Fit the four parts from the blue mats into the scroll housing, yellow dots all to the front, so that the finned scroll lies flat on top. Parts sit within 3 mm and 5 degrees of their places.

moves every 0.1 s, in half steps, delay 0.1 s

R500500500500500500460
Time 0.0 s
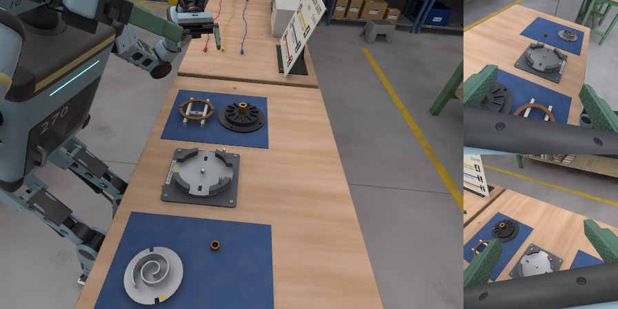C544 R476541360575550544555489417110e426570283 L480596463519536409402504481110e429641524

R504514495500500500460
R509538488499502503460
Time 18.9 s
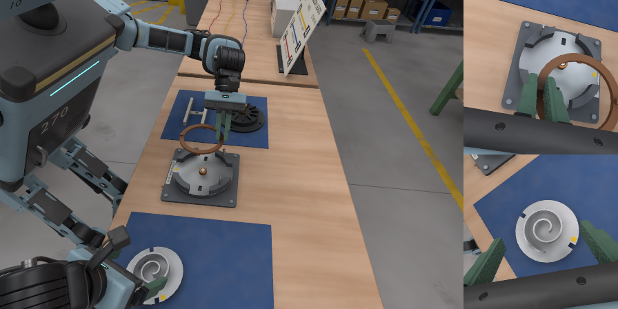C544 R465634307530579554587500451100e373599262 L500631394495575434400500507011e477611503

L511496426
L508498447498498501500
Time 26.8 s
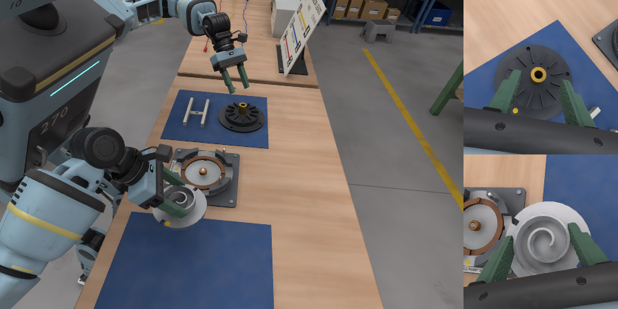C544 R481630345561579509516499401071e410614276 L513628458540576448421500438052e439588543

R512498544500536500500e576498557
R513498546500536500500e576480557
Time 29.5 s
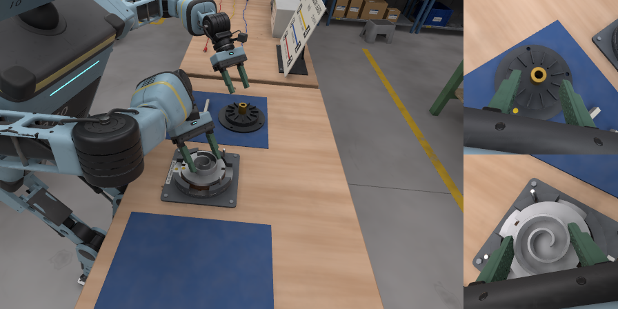C544 R491640380540578452424499436071e455582333 L513628458540575448421500438052e439588543

hold
R500500500e499490498
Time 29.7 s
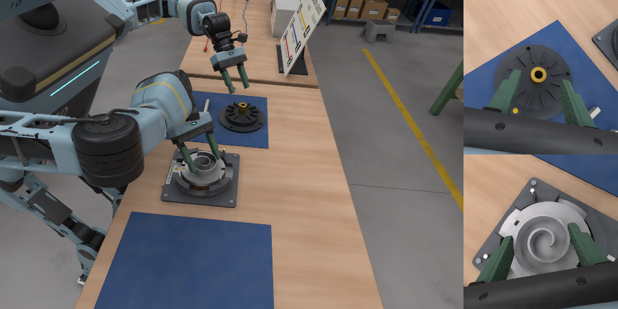C544 R491640380540578452424499435071e455582333 L513628458540575448421500438052e439588543

R500502500e499484503
R498508501500502500500e500490504
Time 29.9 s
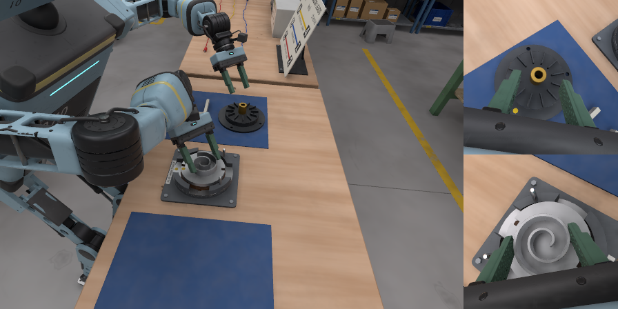C544 R491640380540578452424499435071e455581333 L513628458540575448421500438052e439588543

R498512501e500492504
R500508500500500500500e500496504
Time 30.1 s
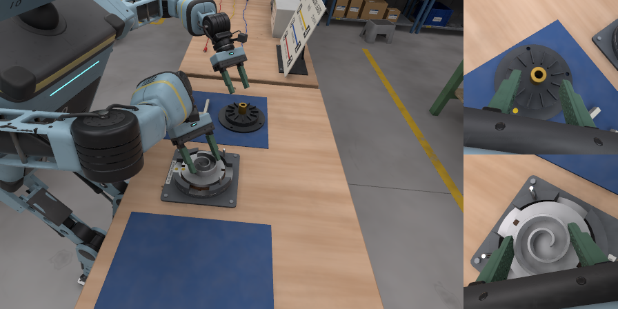C544 R491641381539578452423499436071e455580334 L513628458540576448421500438052e439588543

Re499494498
hold
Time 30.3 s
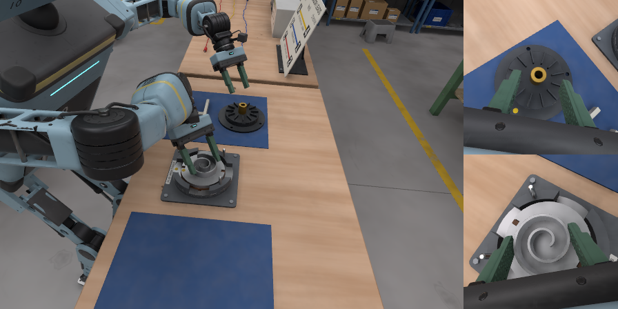C544 R491642381540578452423500436071e455579334 L513628458540575448421500438052e439588543

hold
R500502500500500500511
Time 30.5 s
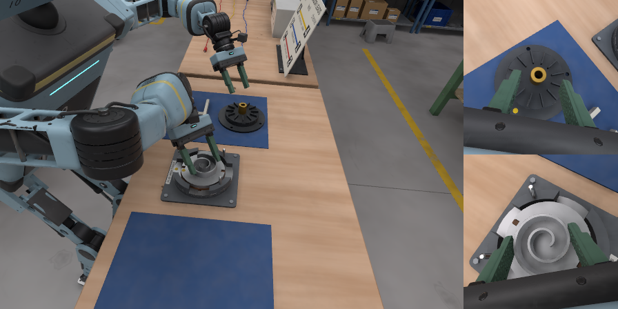C544 R491642381540578452423500436071e455579334 L513628458540575448421500438052e439588543

hold
hold
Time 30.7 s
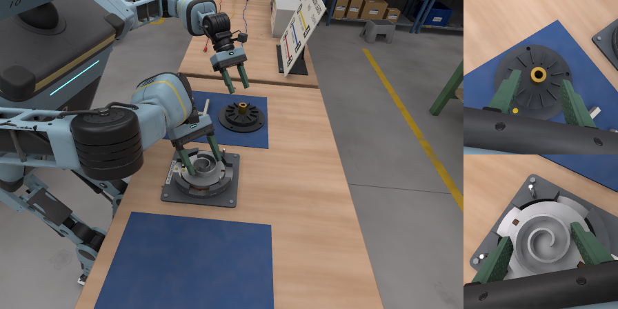C544 R491642381540578452423500436082e455579334 L513628458540575448421500438052e439588543

hold
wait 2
R499472498e497460502 L514516485
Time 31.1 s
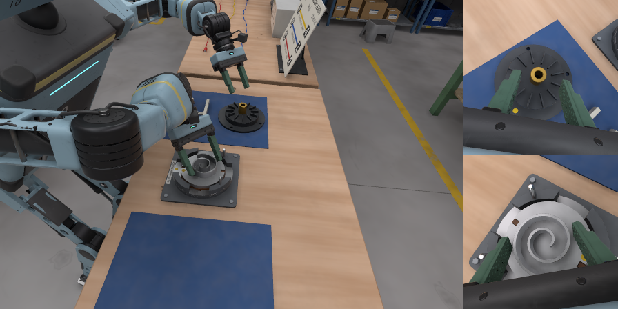C544 R491642381540578452423500436082e455579334 L513628458540575448421500438052e439588543

R499444491498498501500e489420502 L526532470500498500500
R498432466500492500500e481414472 L525546471
